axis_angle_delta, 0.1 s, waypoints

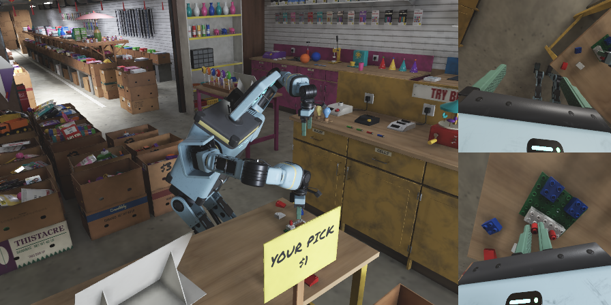R 497 -115 59, -1 1 -100, 25 -97 -1, 14. L 433 248 362, 1 0 -100, 0 -100 0, 110. Base. Camera 842 -1535 984, -41 83 -38, 90 43 -4

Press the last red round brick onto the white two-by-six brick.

right position: 0.0 0.1 -1.8; rotation: -0.72 -0.19 -0.67 0.4; gripper: 0.0
left position: 0.0 0.0 0.1; rotation: -0.46 0.89 0.02 0.4
base: 0.0 0.0 0.0
